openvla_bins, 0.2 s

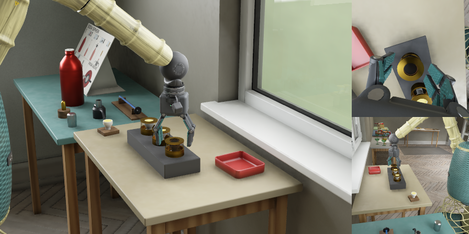R -4 69 1793, 1 95 32, -99 -4 16, 82. Camera 746, -1 -95 -32

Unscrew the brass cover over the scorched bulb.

128 136 131 128 128 128 187
